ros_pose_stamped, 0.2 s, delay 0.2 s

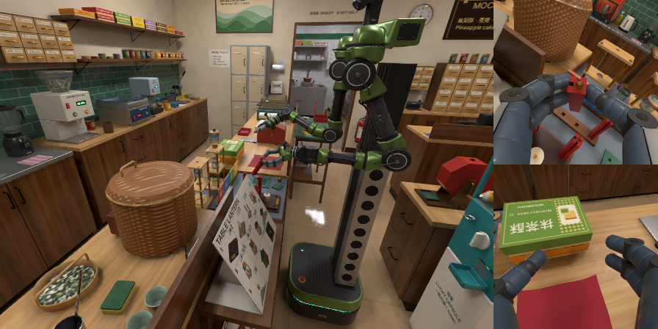R 571 -337 1139, 82 -24 -53, -20 -97 14, 65, tips 0 -42 145, 12 41 146, -12 41 146. L 439 220 1146, 87 40 -29, 47 -84 27, 12, tips 0 16 144, 12 -13 146, -12 -13 146. Base. Camera 298 1261 1611, 20 -88 -42, -97 -22 1
right_pose: {position: {x: 0.5708, y: -0.3371, z: 1.1391}, orientation: {x: 0.872, y: -0.053, z: 0.475, w: 0.109}}
right_gripper: {position: 0.0655}
right_thumb: {thumb_x: 0.0000, thumb_y: -0.0416, thumb_z: 0.1451}
right_index: {index_x: 0.0115, index_y: 0.0410, index_z: 0.1464}
right_middle: {middle_x: -0.0115, middle_y: 0.0410, middle_z: 0.1464}
left_pose: {position: {x: 0.4394, y: 0.2201, z: 1.1458}, orientation: {x: -0.752, y: -0.280, z: -0.596, w: 0.043}}
left_gripper: {position: 0.0118}
left_thumb: {thumb_x: 0.0000, thumb_y: 0.0159, thumb_z: 0.1441}
left_index: {index_x: 0.0115, index_y: -0.0127, index_z: 0.1465}
left_middle: {middle_x: -0.0115, middle_y: -0.0132, middle_z: 0.1462}
base: {forward: 0.0000, left: 0.0000, turn_left: 0.000}

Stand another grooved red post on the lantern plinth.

right_pose: {position: {x: 0.5710, y: -0.3371, z: 1.1389}, orientation: {x: 0.872, y: -0.053, z: 0.474, w: 0.109}}
right_gripper: {position: 0.0658}
right_thumb: {thumb_x: 0.0000, thumb_y: -0.0418, thumb_z: 0.1451}
right_index: {index_x: 0.0115, index_y: 0.0413, index_z: 0.1464}
right_middle: {middle_x: -0.0115, middle_y: 0.0413, middle_z: 0.1464}
left_pose: {position: {x: 0.3792, y: 0.1842, z: 1.1231}, orientation: {x: -0.854, y: -0.087, z: -0.512, w: 0.029}}
left_gripper: {position: 0.0003}
left_thumb: {thumb_x: 0.0000, thumb_y: -0.0063, thumb_z: 0.1334}
left_index: {index_x: 0.0115, index_y: 0.0063, index_z: 0.1376}
left_middle: {middle_x: -0.0115, middle_y: 0.0048, middle_z: 0.1382}
base: {forward: -0.0001, left: 0.0001, turn_left: 0.000}
